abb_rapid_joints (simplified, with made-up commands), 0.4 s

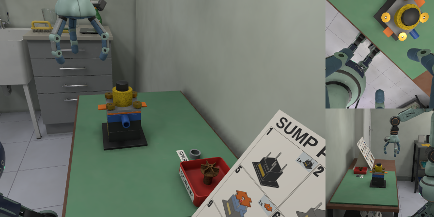R joints -6 -15 123 -1 63 81, 290 30 278, 0 1 -100, 26 -97 0, 100, tips 0 -58 146, 50 29 146, -50 29 146. Torso joints 235. Base. Camera 331 -611 435, 26 86 -45, 96 -26 6
MoveAbsJ [-5.9,-15.2,122.9,-0.8,62.6,81.1], v10, fine, tool0;
g_MoveTo 99.7;
Set_thumb [0.0,-57.5,146.5];
Set_index [50.2,29.3,146.2];
Set_middle [-50.1,29.1,146.4];
Set_torso [234.7];
Set_base [0.0,0.0,0.0];

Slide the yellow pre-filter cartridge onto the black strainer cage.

Stop;
